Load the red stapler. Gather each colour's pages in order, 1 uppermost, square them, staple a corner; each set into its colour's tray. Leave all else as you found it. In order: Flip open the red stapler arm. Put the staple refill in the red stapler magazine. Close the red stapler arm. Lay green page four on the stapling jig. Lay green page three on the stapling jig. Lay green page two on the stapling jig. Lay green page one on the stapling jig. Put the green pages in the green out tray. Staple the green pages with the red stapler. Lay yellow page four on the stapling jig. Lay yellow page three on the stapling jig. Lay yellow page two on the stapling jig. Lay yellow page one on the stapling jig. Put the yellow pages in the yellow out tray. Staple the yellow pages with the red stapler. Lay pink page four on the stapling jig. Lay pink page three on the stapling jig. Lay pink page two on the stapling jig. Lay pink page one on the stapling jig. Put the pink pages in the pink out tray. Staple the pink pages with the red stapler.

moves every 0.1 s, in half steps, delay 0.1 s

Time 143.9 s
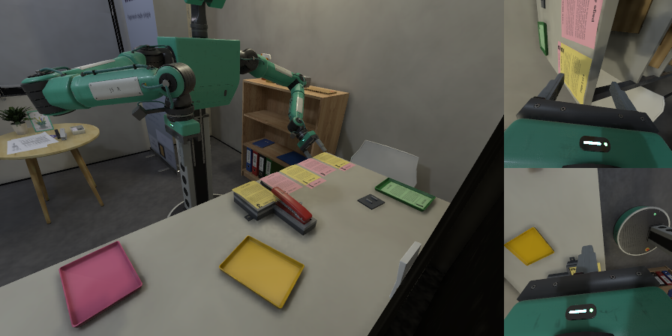C529 R459576388500600500437500578000e370537409 L595630514552555435465584542090e577556632

L501518502500498500500
L504536500500496500500
L503536498
L499526503
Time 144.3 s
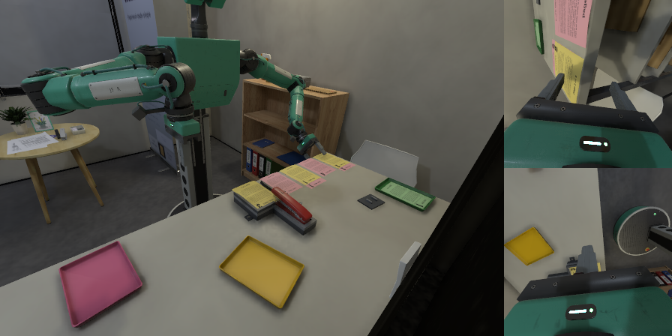C529 R459576388500600500437500578000e370537409 L596635514554555436465584542090e576560631

L481514523
L466504541
L473504534
L487502514
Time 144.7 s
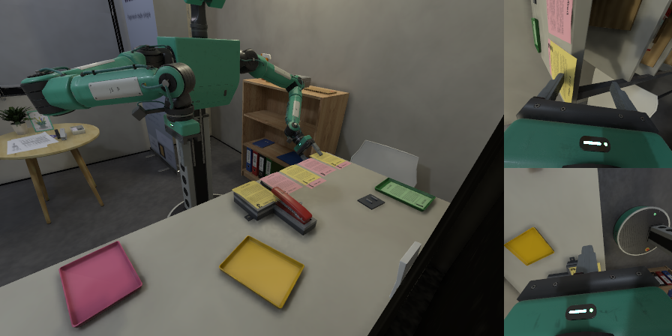C529 R459576388500600500437500578000e370537409 L592637519554554435465584541091e575560633

L498486504
L499470503499500498500
L502462499485500486500
L503464498471500473460
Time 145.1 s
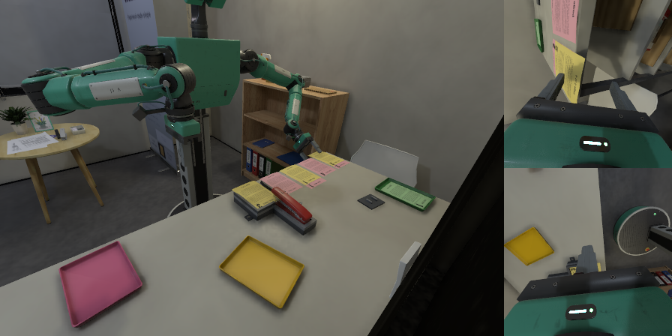C529 R459577388500600500437500578000e370537409 L592633520555552434467586540090e575558635

L504468495464500470460e485530502
L505472493465500472460
L501482495477500481460
L499492498491500492460
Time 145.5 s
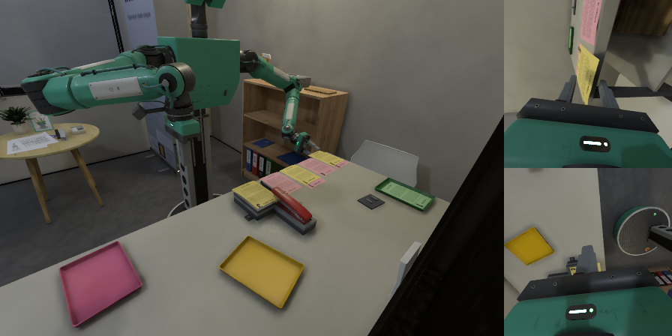C529 R459576388500600500437500578000e370537409 L593627518563522425486597517035e572563636

L500494500495500496476
L498494501496500498500
hold
hold
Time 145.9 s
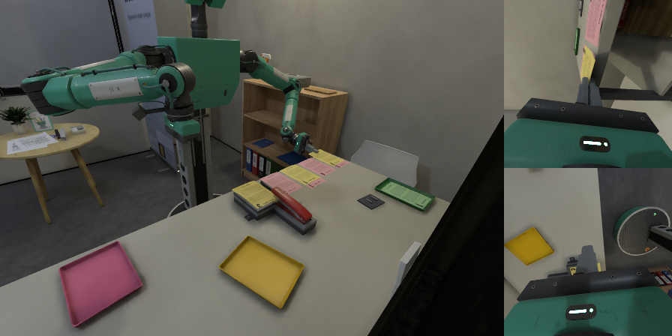C529 R459576388500600500437500578000e370537409 L593626518563518425488598513002e571564636

hold
L497484502
L497466502
L493442500
L485422495
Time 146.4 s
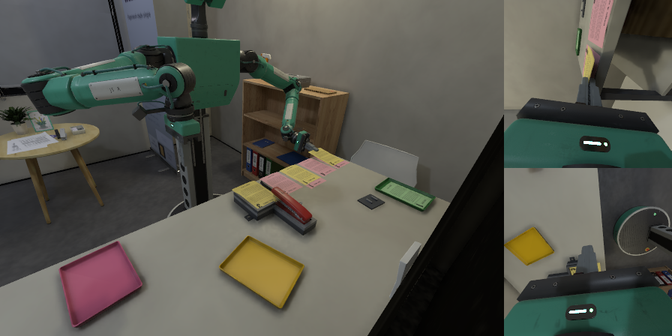C529 R459576388500600500437500578000e370537409 L593621518563518425488598514002e572560637

L465424479499500498500
L441440458
L420460437
L405478428e486596443
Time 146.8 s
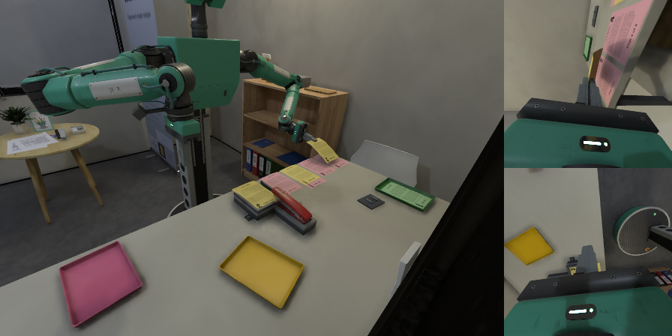C529 R459576388500600500437500578000e370537409 L585608513563518425489598513002e573560636

L401486423e479606427
L397488421e470612416
L396488419500502500500
L400488422
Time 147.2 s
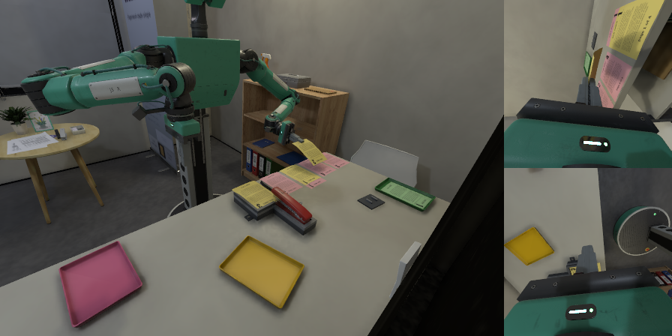C529 R459577388500600500437500578000e370537409 L563604496563517425489598513002e568583621

L397486421
L398488423e442580391
L401486423e440566387
L401488423e433556388
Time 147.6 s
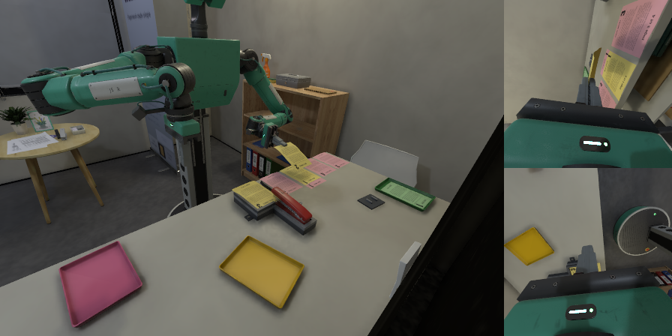C529 R459576388500600500437500578000e370537409 L541602478563518424489598514002e555604598

L398488423e426548391
L394488425498502501500e420538394
L394490432e420528401
L391494436e416520405
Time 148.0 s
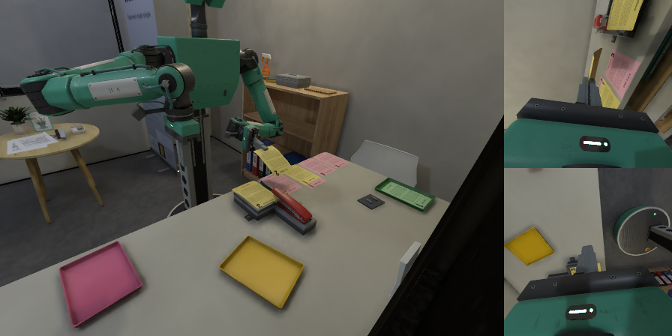C529 R459577388500600500437500578000e370537409 L518599461563517424489598513002e538615574

L397500441e416512419
L402506446e421506430
L425526458e440502452
L454546469
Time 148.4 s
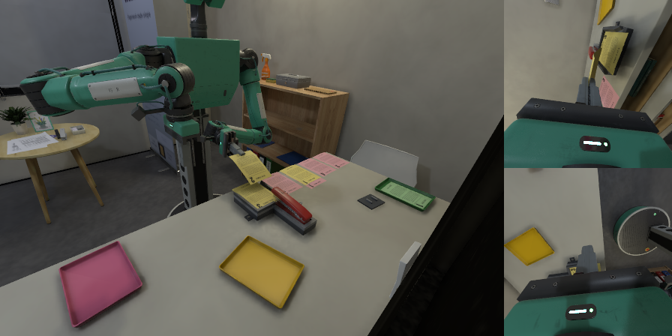C529 R459577388500600500437500578000e370537409 L494599447563517424489599513002e519618555

L486554476504502502500
L507552475508502507500
L523540468513500511500
L535524461518500515500
